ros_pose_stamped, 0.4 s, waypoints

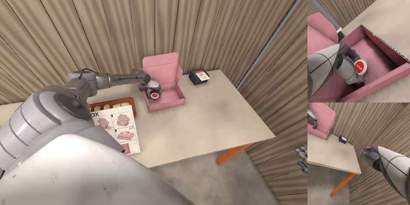R 497 -298 1041, 30 17 -94, 82 47 34, 36, tips 30 105 101, 29 152 109, 5 162 115, -19 157 105. L 625 459 824, -1 0 -100, -81 58 0, 47, tips 13 -18 134, 26 -82 135, 7 -82 135, -11 -76 131. Base. Head 39 52. Camera 113 49 1582, 48 39 -79, 63 -78 0
right_pose: {position: {x: 0.4972, y: -0.2985, z: 1.0407}, orientation: {x: 0.494, y: 0.852, z: 0.151, w: 0.087}}
right_gripper: {position: 0.0357}
right_thumb: {thumb_x: 0.0305, thumb_y: 0.1049, thumb_z: 0.1008}
right_index: {index_x: 0.0287, index_y: 0.1516, index_z: 0.1089}
right_middle: {middle_x: 0.0046, middle_y: 0.1620, middle_z: 0.1149}
right_ring: {ring_x: -0.0191, ring_y: 0.1567, ring_z: 0.1050}
left_pose: {position: {x: 0.6248, y: 0.4591, z: 0.8237}, orientation: {x: 0.458, y: -0.889, z: 0.000, w: 0.005}}
left_gripper: {position: 0.0474}
left_thumb: {thumb_x: 0.0133, thumb_y: -0.0185, thumb_z: 0.1343}
left_index: {index_x: 0.0256, index_y: -0.0823, index_z: 0.1354}
left_middle: {middle_x: 0.0068, middle_y: -0.0819, middle_z: 0.1355}
left_ring: {ring_x: -0.0111, ring_y: -0.0757, ring_z: 0.1309}
base: {forward: 0.0000, left: 0.0000, turn_left: 0.000}
head: {pan: 0.684, tilt: 0.904}

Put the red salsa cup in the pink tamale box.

right_pose: {position: {x: 0.4969, y: -0.2981, z: 1.0410}, orientation: {x: 0.489, y: 0.855, z: 0.152, w: 0.085}}
right_gripper: {position: 0.0360}
right_thumb: {thumb_x: 0.0302, thumb_y: 0.1046, thumb_z: 0.1003}
right_index: {index_x: 0.0284, index_y: 0.1553, index_z: 0.1043}
right_middle: {middle_x: 0.0046, middle_y: 0.1655, middle_z: 0.1103}
right_ring: {ring_x: -0.0187, ring_y: 0.1564, ring_z: 0.1058}
left_pose: {position: {x: 0.6248, y: 0.4591, z: 0.8137}, orientation: {x: 0.457, y: -0.889, z: 0.000, w: 0.004}}
left_gripper: {position: 0.0488}
left_thumb: {thumb_x: 0.0133, thumb_y: -0.0174, thumb_z: 0.1343}
left_index: {index_x: 0.0255, index_y: -0.0833, index_z: 0.1354}
left_middle: {middle_x: 0.0068, middle_y: -0.0829, middle_z: 0.1355}
base: {forward: -0.0001, left: 0.0000, turn_left: 0.001}
